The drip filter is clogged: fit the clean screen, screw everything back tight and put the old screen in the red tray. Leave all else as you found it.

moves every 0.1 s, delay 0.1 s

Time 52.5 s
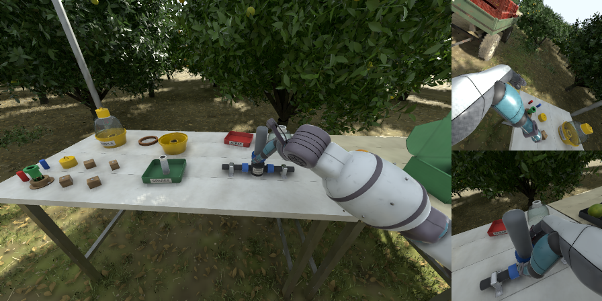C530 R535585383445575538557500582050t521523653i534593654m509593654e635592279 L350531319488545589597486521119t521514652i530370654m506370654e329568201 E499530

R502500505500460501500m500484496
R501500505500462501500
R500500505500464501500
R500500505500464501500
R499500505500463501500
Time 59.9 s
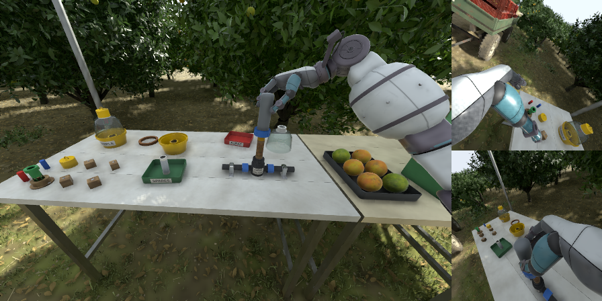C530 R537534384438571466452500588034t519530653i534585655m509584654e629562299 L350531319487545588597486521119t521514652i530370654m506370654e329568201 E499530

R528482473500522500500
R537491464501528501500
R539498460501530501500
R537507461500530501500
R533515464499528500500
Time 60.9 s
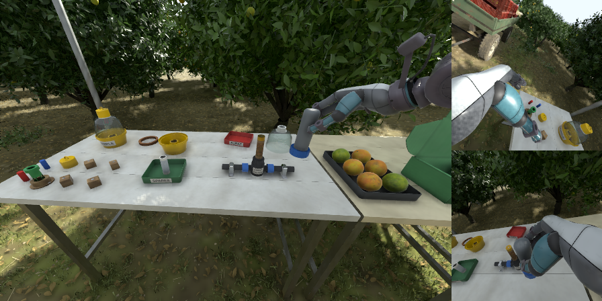C530 R563544358432571519526500597034t519530653i534585655m509584654e665553247 L350530319488545589597486520119t521514652i530370654m506370654e329568201 E499530

R500551501
R500551501
R500549500
R500541500
R500530500
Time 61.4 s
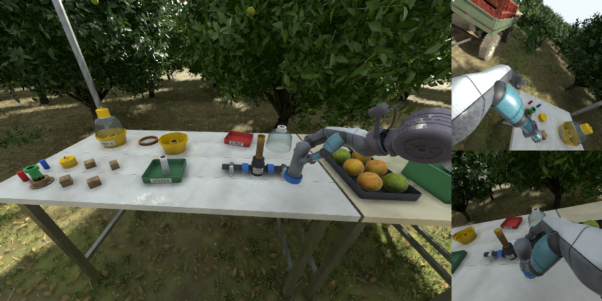C530 R563571358432571518526500596034t519530653i534585655m509584654e668554237 L350530319488545589597486521119t521514652i530370654m506370654e329568201 E499530

R501516500
hold
R500500500
hold
R499501500
R498510501500501498500e499501503
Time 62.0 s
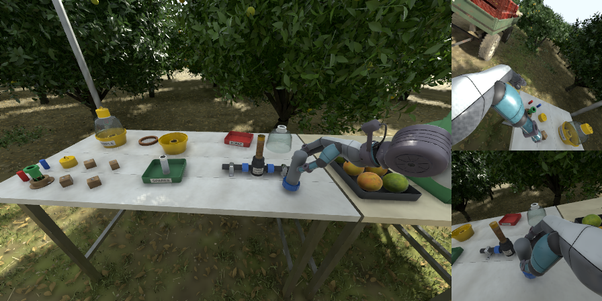C530 R564577358432571519527500596034t519530653i534585655m509584654e668556236 L350530319488545589597486521119t521514652i530370654m506370654e329568201 E499530

R497518501499501497500e499503504
R497519501500500497500
R499514500
R500507499
hold
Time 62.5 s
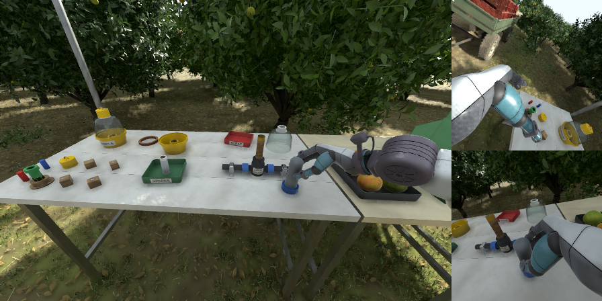C530 R563584358435573519527499596034t520530653i534585655m509584654e668557237 L350531319488545589597486521119t521514652i530370654m506370654e329568201 E499530

R500503500499500500500
hold
Rt502525493
Rt501519496i499490498m500492498
Rt500506499i500497499m500497499
Rt500499500i500501500m499500500
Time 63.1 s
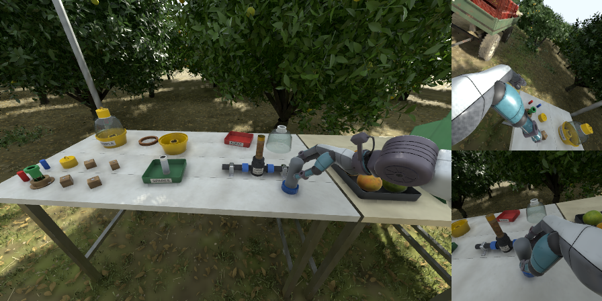C530 R563584358434573519527500596034t520530653i534585655m509584654e668557237 L350531319488545589597486521119t521514652i530370654m506370654e329568201 E499530

Rm500501500
Ri499501500m500501500
Rt500499500m500501500
Rt500497500i500503500m500503500
Rt500493500i500507500m500508500
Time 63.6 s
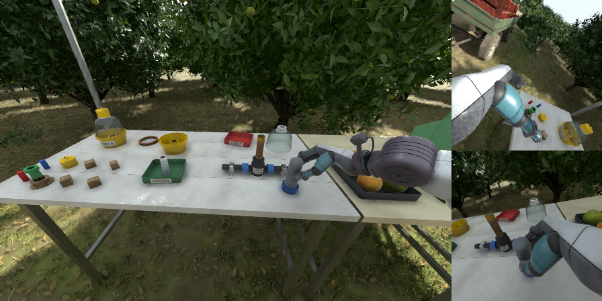C530 R563585358435573518527500596038t521528653i534587655m509585654e668557237 L350530319488545589597486521119t521514652i530370654m506370654e329568201 E499530

Rt501491500i500510500m500510500
Rm500509500
hold
Rt500499500
R500497500
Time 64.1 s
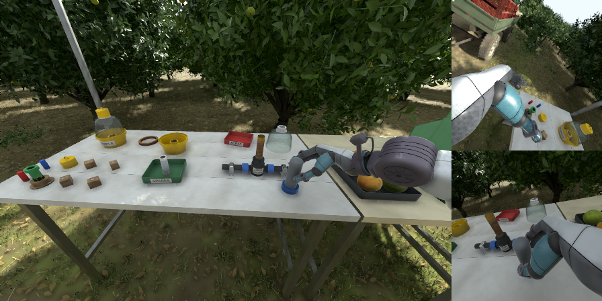C530 R563585358435573518527500596058t521519653i534597655m509597654e668557237 L350530319488545589597486521119t521514652i530370654m506370654e329568201 E499530

R504482499
R508464498
R510452497500502499500
R507450498499506498500t500502500i500498499m500499500
R498460503498515495500t500505500i500495499m500496500
